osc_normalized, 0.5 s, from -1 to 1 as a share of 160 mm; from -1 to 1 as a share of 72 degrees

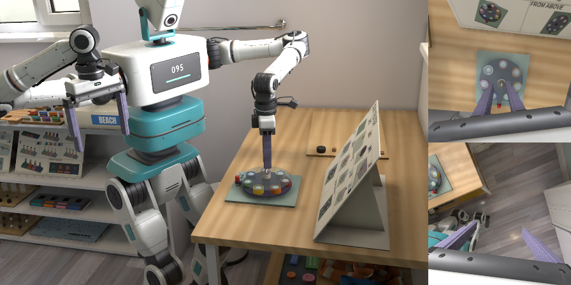R 262 -359 304, 0 0 -100, 0 -100 0, 128. L 417 113 101, 0 0 -100, 69 -73 0, 34. Base. Camera 1287 -889 748, -68 61 -40, 69 72 -7

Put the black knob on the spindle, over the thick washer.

[0.000, 0.000, 0.000, 0.000, 0.000, 0.000, -1.00, -0.037, 0.638, 0.086, 0.004, -0.002, -0.043, 0.31, 0.000, 0.000, 0.000]
